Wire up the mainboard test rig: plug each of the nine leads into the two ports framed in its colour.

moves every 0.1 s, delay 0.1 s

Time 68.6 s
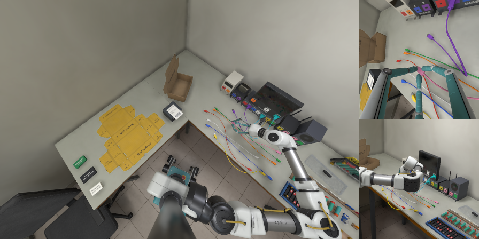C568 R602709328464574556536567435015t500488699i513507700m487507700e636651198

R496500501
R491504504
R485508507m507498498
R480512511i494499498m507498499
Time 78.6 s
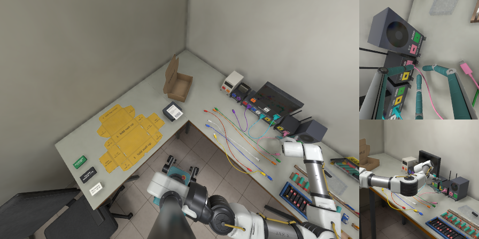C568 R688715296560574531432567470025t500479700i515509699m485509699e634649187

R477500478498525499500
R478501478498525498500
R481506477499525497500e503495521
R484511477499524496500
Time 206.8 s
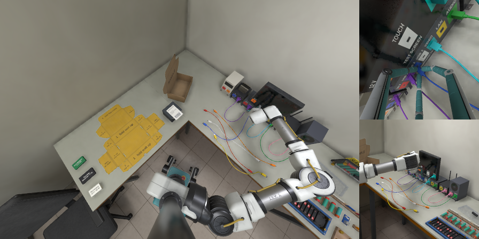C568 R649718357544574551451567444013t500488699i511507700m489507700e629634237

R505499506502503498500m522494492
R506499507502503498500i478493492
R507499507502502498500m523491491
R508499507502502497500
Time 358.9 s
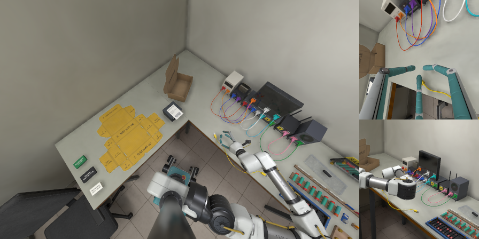C568 R580718307484566573513575435024t500481700i516509700m484509700e632653177

R478511488502496499500
R481509490501497499500
R487505494501498500500
hold
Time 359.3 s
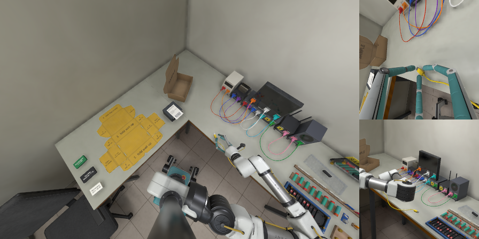C568 R573722303481564574517577438024t500481700i516509700m484509700e632653176

hold
hold
hold
hold
hold
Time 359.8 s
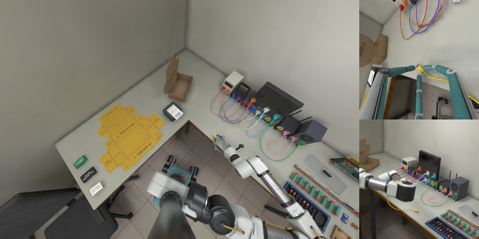C568 R572722303480564574517577438024t500481700i516509700m484509700e632654176

R495501506500499500500
R492503512500498500500
R492507513499497500500
R493511511499497500500
R495512506
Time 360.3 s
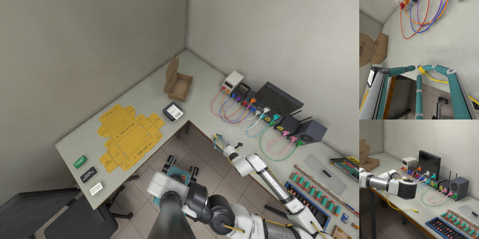C568 R571724306479564574518577438024t500481700i516509700m484509700e634652182

R496512502
R498508501500499499500
R498504500t500503500i498499500m503498500
R498502500t500505500i496497500m505497500
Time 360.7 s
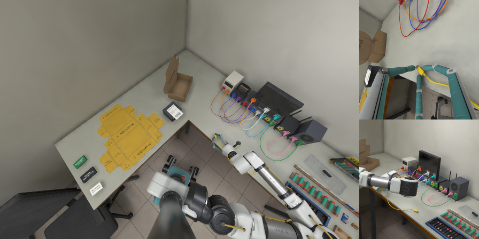C568 R570727307478565573519576438024t500481700i516509700m485509700e634652185

R498502500500500500500t500505500i496497500m505497500
Rt500501500i499500500m501499500
Rt500503499i495498498m506497498
Rt500507497i489495496m511494495
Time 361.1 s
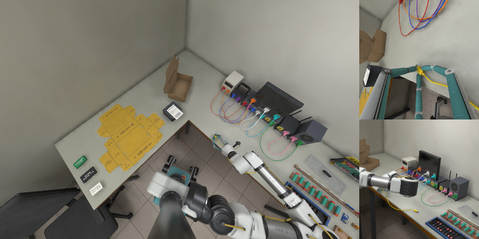C568 R570728307477565573519576438016t500486699i514507700m488506700e634652185

Rt500511496i485492494m515492493
R498498499i485493494
R498496499t500504498
R498494500m514495495
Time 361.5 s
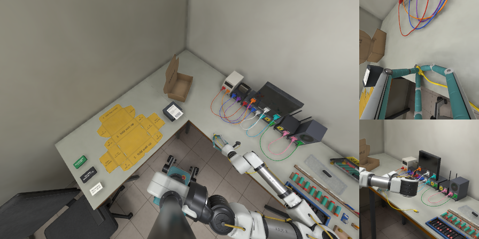C568 R570728307477565573519576438007t500493697i512504698m490502698e634652185

R498491500t500503499i485495495
R497488500m515496495
R497485500
R498483500i485496495
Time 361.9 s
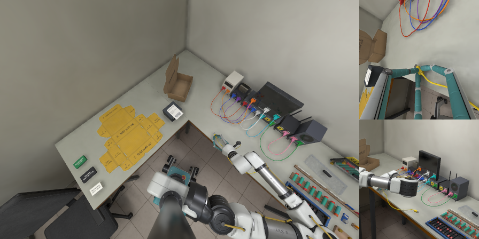C568 R570725307477565573519576438007t500493697i512504698m490502698e634651184

R498482500
R498486500
Rm515497495
hold
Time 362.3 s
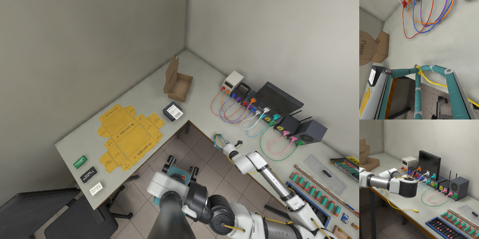C568 R570721307477565573519576438007t500493697i512504698m490502698e634651182

hold
hold
R503494501
R509489501
R515483502500501500500
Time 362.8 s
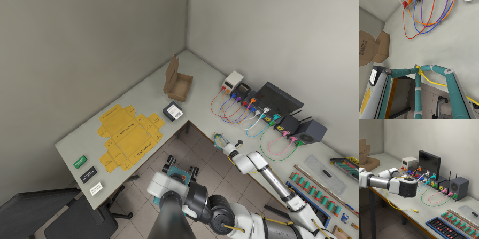C568 R571719307477565573519576438007t500493697i512504698m490502698e633651181

R519478503499503500500
R524474504498505500500
R528472504497508500500
R534470503496511499500i484496495m516497495
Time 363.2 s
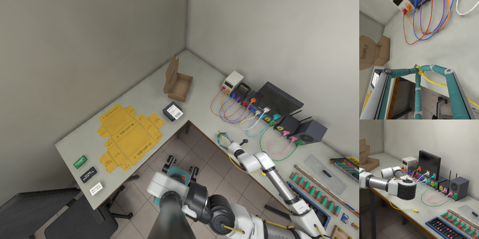C568 R578713308480566573517575436007t500493697i512504698m490502698e632652177

R539469502496514499500
R546470500495517499500m516497494
R551471498495520499500i484496494
R556475496495522498500
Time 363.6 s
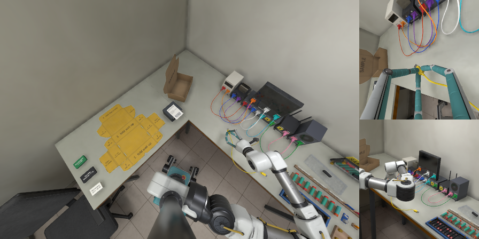C568 R593704309492570571507572431007t500493697i512504699m490503698e631652174

R557479495496524498500
R557483493497525498500
R557486492499525498500
R557488492500525497500
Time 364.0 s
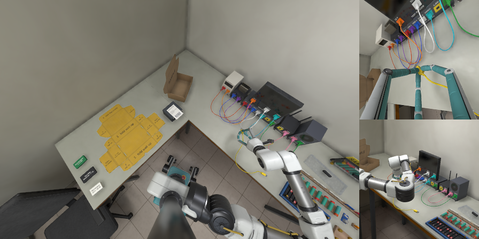C568 R613698307512573568489569428007t500493697i512504699m490503698e631651173

R558490492502525496500
R560494493503525496500
R562498494504524496500
R564503495505523496500m516498494
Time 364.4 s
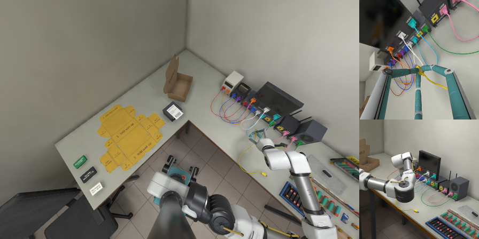C568 R634695304532571563472571435007t500493697i512504699m490503698e630651172

R564509497506522496500i484497494
R562517501506519496500
R558525505505516496500t500502499
R549532512504510497500
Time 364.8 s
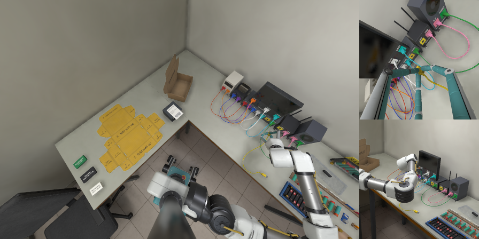C568 R657699303549565558460576448007t500494696i512505698m490503698e631651174

R538537518502506498500m517497494
R525537525
R514534531e511487540
R504529535e510482546
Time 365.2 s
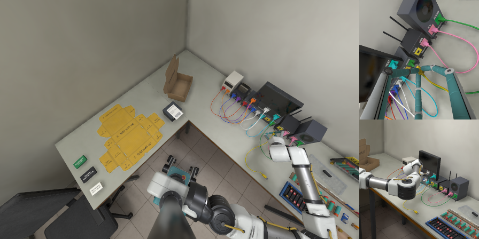C568 R670711310554563555458577453007t500494696i512505698m490503698e633650183

R497521537i483496494
R493516535t500502500
R491512532t500505499i485493495m515494495
R491508529
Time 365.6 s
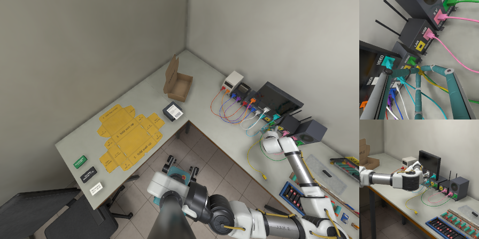C568 R670718321555563555458578453007t500494697i512505698m490503698e636645198

R491506525t500505498i484493494m516494494
R492504522i484494495m515495495
R492503517t500504499i485495495m514495495
R494501511i486495495m514496495
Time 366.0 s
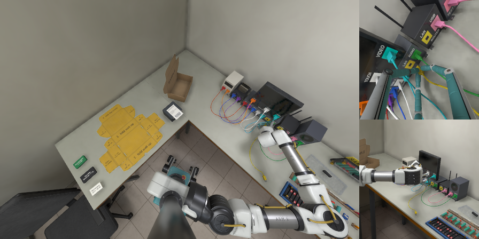C568 R667721330555563555458578453007t500494697i512504699m490502699e636644207

Rm513496495
R498499502t500503499i487496496m512497496
Ri488496496
Rt500502500i489497497m511497497
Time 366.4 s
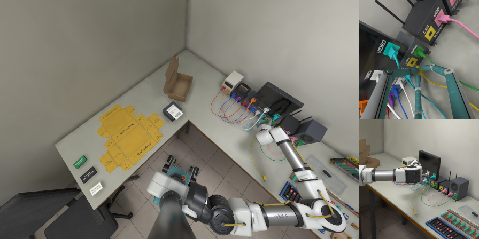C568 R667722332555563555458578453007t500494697i512504699m490502699e636644208

hold
R500498501t500502500i490497497m510498497
R503497503t500501500i491497497m509498497
R505496506t500499500i492498498m507499498
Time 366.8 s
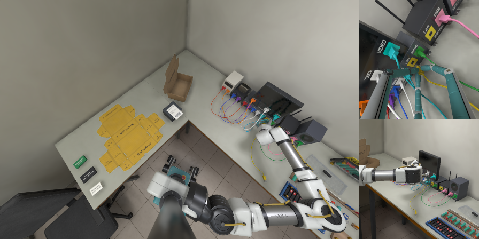C568 R667721332555563555458578453008t500493698i513504699m489502699e636644209

R506496507i494499499m506500499
R506496506t500498501i495500499m505501499
R505497505
R504498504t500497501i495500499m504501499
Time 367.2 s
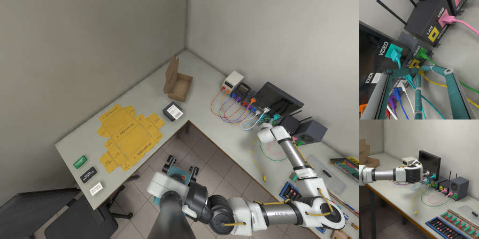C568 R669721334555563555459578453009t500493698i513505700m489503700e636643210

hold
R501498501i496500499
hold
hold
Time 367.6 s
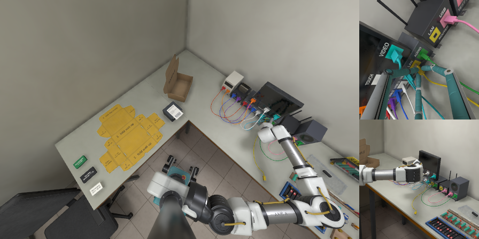C568 R670721335555563555459578453010t500492698i513506700m489505700e636643211

R502497502
R504497503i496499499m503500499e499496506
R505497505e499496507
R506496505
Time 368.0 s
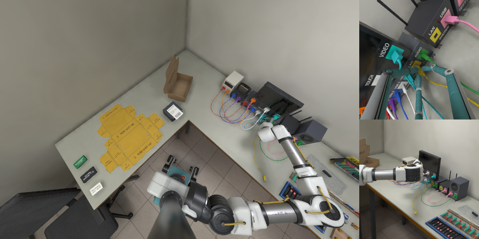C568 R671721336555563555459578453011t500492698i512508700m488507700e636643212

R507497505501500500500i496497499m505497499
R508497506t500499501i495496499m506496499
R509497507i495494498m507495498
R508497507t500499500i495495498
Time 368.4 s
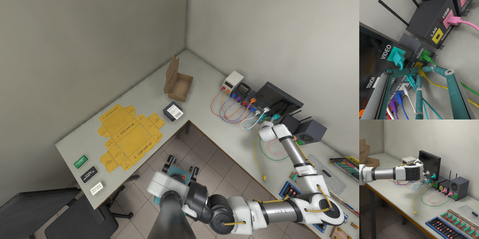C568 R673721337555562556459578453012t500493699i512510700m488508700e637643214

R507497506i496495499m506495498
Rm505495498
R506498504t500497501
Ri495494499m506495498
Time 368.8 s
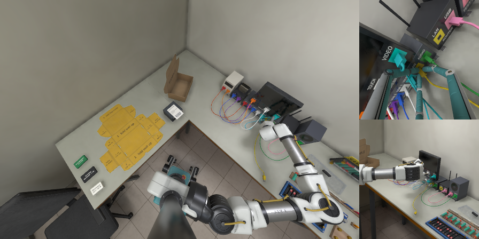C568 R673720338555562556459578453012t500494698i512510700m488508700e637643214

Rt500498500i494493498m507494498
Rt500499500
R505498503
R506497504t500500501i492492497m510493497
R507497505
R508496505
Rt500498500i494493498m509493497
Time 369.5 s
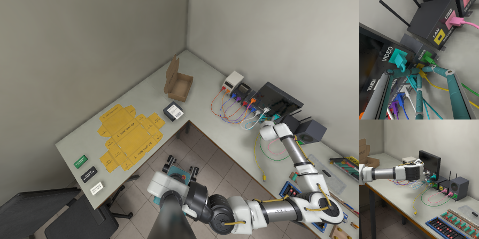C568 R674720338555563555459578453010t500496698i511510699m488508700e637643215

Rt500496501i495493499m507494498
Ri496494499m507495498
Rt500495501m506495498
R507498504i497494499
Ri496493499
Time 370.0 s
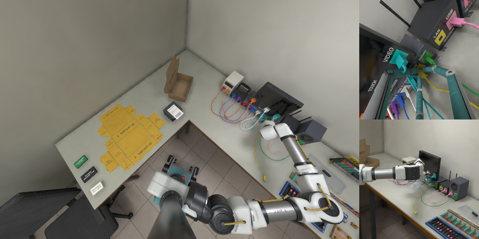C568 R674720339555563555459578453012t500494698i511511699m488509700e637643215

Rt500501500i492491498m511492497
R508498504t500502500i489489497m514490496
R510498505t500502499i489489496
R510498505t500499500i491490497m512491496
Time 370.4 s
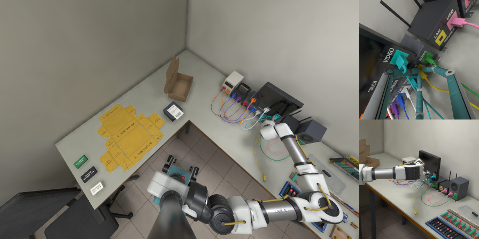C568 R675720339555563556459578453009t500497697i511511699m488509700e637643215

Rt500497501i493491498m510492497
Rt500495502i494492498m509493497
Rt500495502i495492499m508493498
Rt500495502i496493499m508493498
Rt500495502m507493498
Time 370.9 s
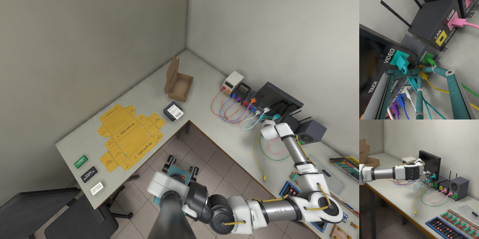C568 R676720339555563556459578453010t500497697i511511699m488509700e638643215

R508499504500501500500t500494502i497493499m507494499
R507499503m506494499
R505500502
R502501501t500493502i498494499
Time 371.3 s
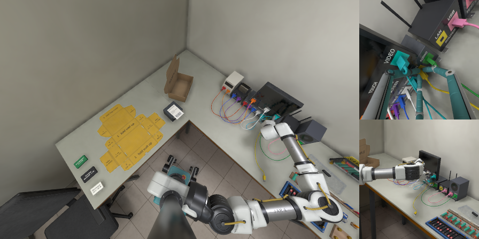C568 R676720339555562555459578453010t500497697i511511700m488509701e638643215

R500502500m505495498
R498502499
R498502499t500492502i500497500m502498499
R498501499t500489502i503500500m498502500
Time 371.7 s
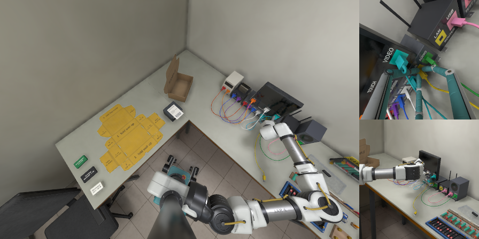C568 R674720339555562555459578453010t500494698i512508700m488506700e637643215

R498501499t500487502i504502500m495504500
R497500499t500487502i504503500m495504500
R496499498t500487503m495503500
R496497497t500486503m496503500
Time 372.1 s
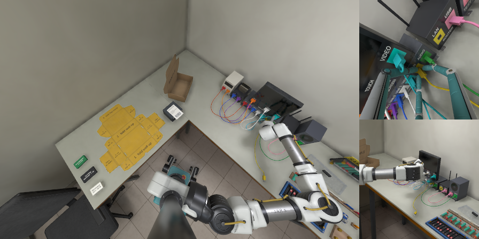C568 R673721338555562555459578453020t500488697i516509699m484509700e636643214

R494494495499500502500t500486503
R492491494497501504500t500487503i501501500
R490489492496501506500t500489502
R489489491495501507500t500500501i497498500m502499500
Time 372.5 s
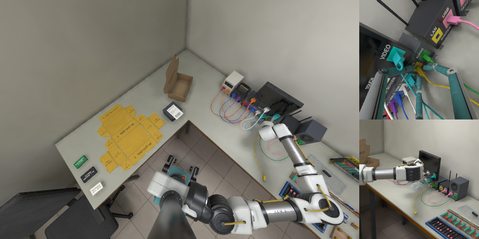C568 R671720336554565553456576452030t500477700i517510700m482511699e636642213

R489491490495501508500t500506499i496497500m504498500
R490493490495501507500t500508499m504498500
R491494491496501506500t500503499m501499500
R492495492t500507498i493496498m506496498
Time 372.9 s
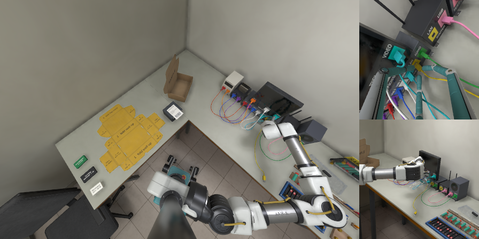C568 R668719333549572549450569448021t500482700i514508700m485509699e636641211

Rt500511496i487493495m512493495
Rt500512496i485492494m515491494
Rt500508498m510494497
Rt500493504i509506504m493505504
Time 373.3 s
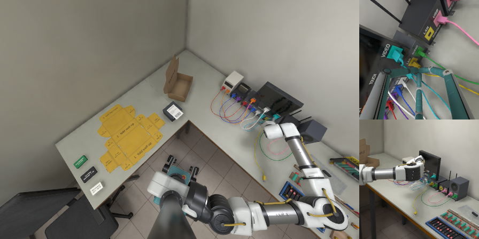C568 R666718332548574548448567447000t500492696i504502696m495502696e636641211

hold
Rt500494502
hold
hold
